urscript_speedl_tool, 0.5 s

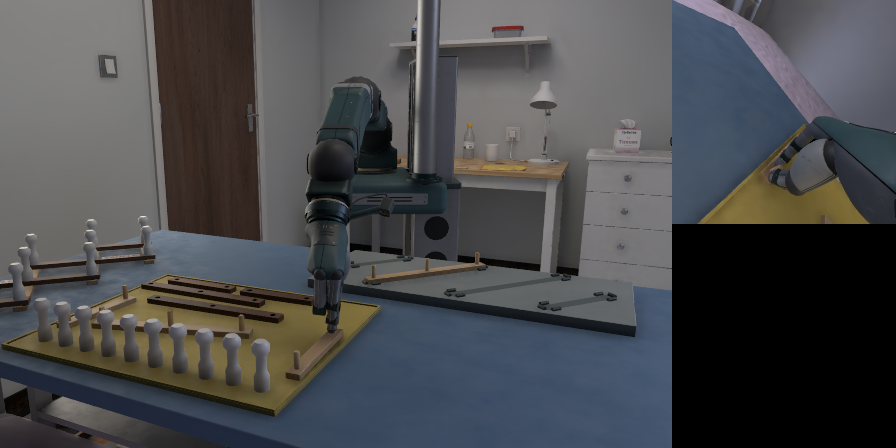R -8 308 756, 0 100 0, -14 0 -99, 0, tips 15 36 124, 16 55 126, 7 44 71. Base. Camera 1127, 0 22 98, 100 1 0

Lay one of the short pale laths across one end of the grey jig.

speedl(in_tool([0.000, 0.000, -0.055, 0.00, 0.00, 0.00]), a=5)
rq_move(255)
set_thumb([0.000, 0.000, 0.000])
set_index([0.000, 0.000, 0.000])
set_middle([0.000, 0.000, -0.003])
set_base([0.000, 0.000, 0.000])
